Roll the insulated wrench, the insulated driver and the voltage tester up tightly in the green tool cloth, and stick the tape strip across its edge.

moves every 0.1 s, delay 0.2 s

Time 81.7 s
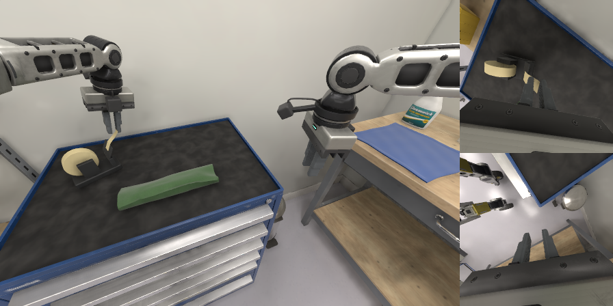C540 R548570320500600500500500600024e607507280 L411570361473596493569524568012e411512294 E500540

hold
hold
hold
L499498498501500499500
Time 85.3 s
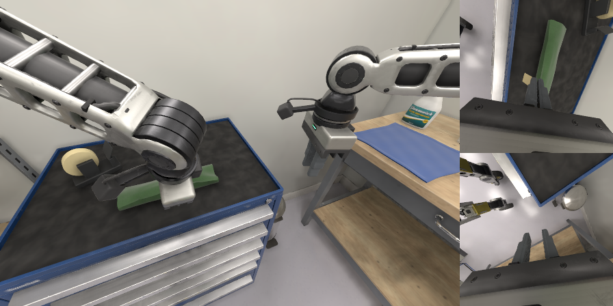C540 R548570320500600500500500600024e607507280 L470573308471588538470454584001e421489289 E500540

L500505501
hold
hold
L495502506510499504500
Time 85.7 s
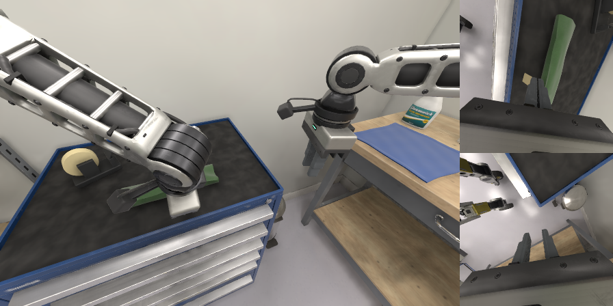C540 R548570320500600500500500600024e607507280 L470579309472588538470455584001e425493292 E500540

L489505513519499507500
L488506516523500508500
L488505517522500508500
L491503518515500505500
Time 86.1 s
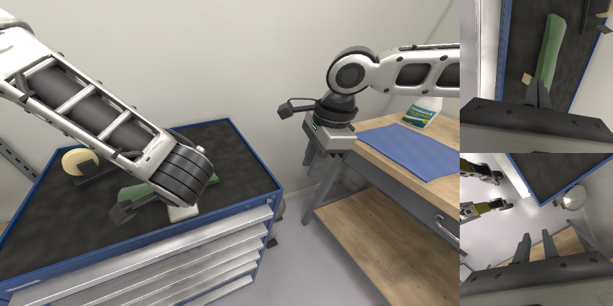C540 R548570320500600500500500600024e607507280 L467581312466578552473439574001e429492293 E500540

L493502517
L494501514498500500500
L495501511493500498500
L497500508489500496500e472500494
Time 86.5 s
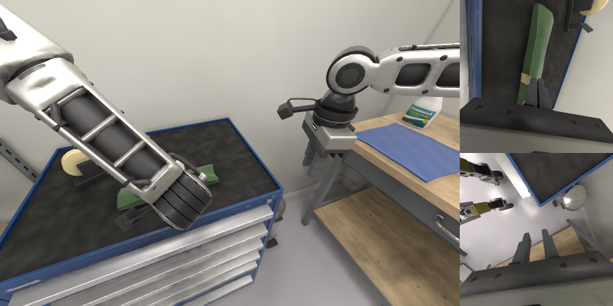C540 R548570320500600500500500600024e607507280 L464582319462566565477425562001e436495296 E500540

L498499507486500494500e465506494
L497500506484500494500e468507493
L497501506484500494500
L498501506484501494500
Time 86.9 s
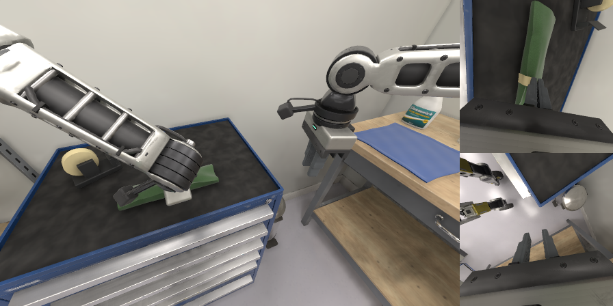C540 R548570320500600500500500600024e607507280 L462582323466578552473439574001e425495293 E500540

L498501506484500494500
L498502506484500495500
L498503506485500495500
L499504505485500494500
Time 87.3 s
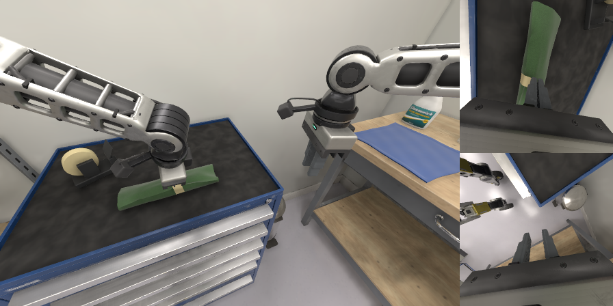C540 R548570320500600500500500600024e607507280 L461583326474591531468461587001e415498291 E500540

L498504505484500494500
L498504505484500494500
L499505505485500494500
L498508505489500496500
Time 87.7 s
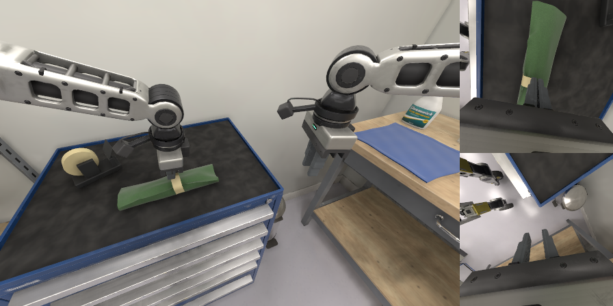C540 R548570320500600500500500600024e607507280 L460584328482598509466485593001e412502291 E500540

L498510505494500498500e503507504
L498509503
L499506502500500500515
L499503503500500500507
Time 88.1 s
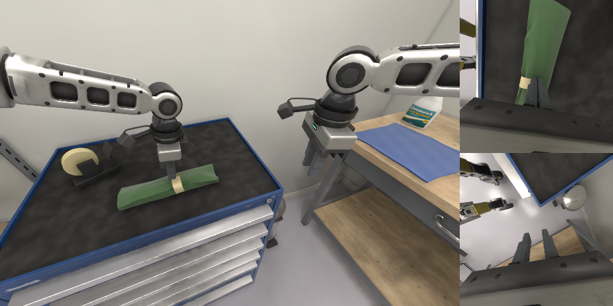C540 R548570320500600500500500600024e607507280 L460587330487599495466500594001e412507293 E500540

L499501504500500500515
L499500506
L500499508500500500516
L500500510501500498500
